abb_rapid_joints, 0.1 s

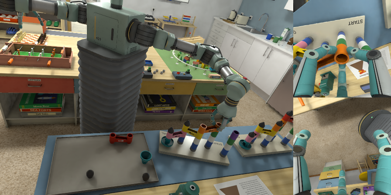R joints 96 25 74 115 35 124 -95, 163 -590 367, 0 0 -100, 0 100 0, 142, tips 0 -82 147, 71 41 147, -71 41 147. L joints 102 128 -106 87 -128 99 67, 38 721 184, 0 1 -100, -73 68 1, 24, tips 0 19 145, 18 -10 144, -17 -10 144. Torso joints 442. Base. Camera 906 669 777, -76 -33 -55, -50 85 17
T_ROB_R: MoveAbsJ [96.2,24.6,73.6,115.1,35.4,124.4,-94.9], vmax, fine, tool0;
T_ROB_R: g_MoveTo 142.1;
T_ROB_R: Set_thumb [0.0,-81.8,146.7];
T_ROB_R: Set_index [70.7,40.8,146.7];
T_ROB_R: Set_middle [-70.7,40.8,146.7];
T_ROB_L: MoveAbsJ [101.7,127.7,-106.4,86.6,-127.5,99.1,67.0], vmax, fine, tool0;
T_ROB_L: g_MoveTo 24.2;
T_ROB_L: Set_thumb [0.0,19.3,144.8];
T_ROB_L: Set_index [18.5,-10.0,144.2];
T_ROB_L: Set_middle [-17.5,-9.8,144.2];
Set_torso [442.4];
Set_base [0.0,0.0,0.0];

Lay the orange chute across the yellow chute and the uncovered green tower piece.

T_ROB_R: MoveAbsJ [96.4,24.1,73.2,115.7,35.1,124.3,-95.1], vmax, fine, tool0;
T_ROB_L: MoveAbsJ [103.8,127.3,-109.9,84.5,-127.0,97.2,66.7], vmax, fine, tool0;
T_ROB_L: g_MoveTo 9.7;
T_ROB_L: Set_thumb [0.0,-3.3,132.4];
T_ROB_L: Set_index [-11.8,6.2,124.4];
T_ROB_L: Set_middle [11.6,7.0,124.4];
